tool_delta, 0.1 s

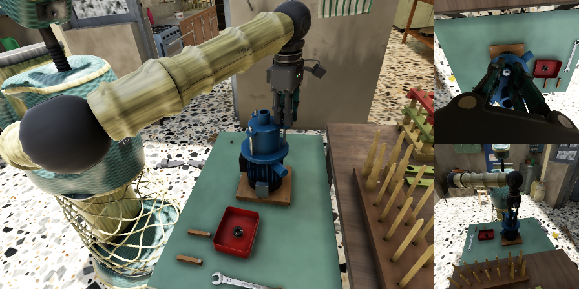R 145 330 577, -1 100 0, -59 0 -81, 18. Camera 597, -7 57 82, 99 13 0

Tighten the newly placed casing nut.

R500500501500500448500
